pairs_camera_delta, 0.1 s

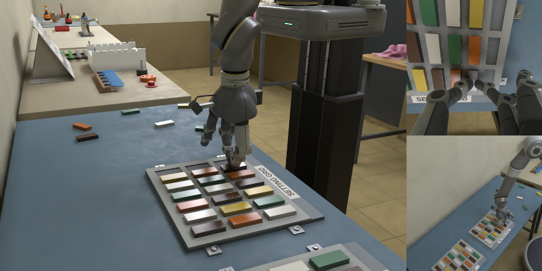R 68 48 903, 1 90 44, -36 -41 84, 1, tips 0 -14 176, 30 102 174, 0 10 178, -30 97 176. Base. Camera 419, 0 -93 -37

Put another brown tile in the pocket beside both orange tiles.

position x=+0 y=+1 z=+3 rotation rx=-3.1 ry=+0.0 rz=+0.0 grip=-1 thumb thumb_x=+0 thumb_y=+8 thumb_z=-3 index index_x=+0 index_y=+5 index_z=-4 middle middle_x=+0 middle_y=-13 middle_z=-6 ring ring_x=+0 ring_y=+0 ring_z=+0 | base forward=+0 left=+0 turn_left=+0.0
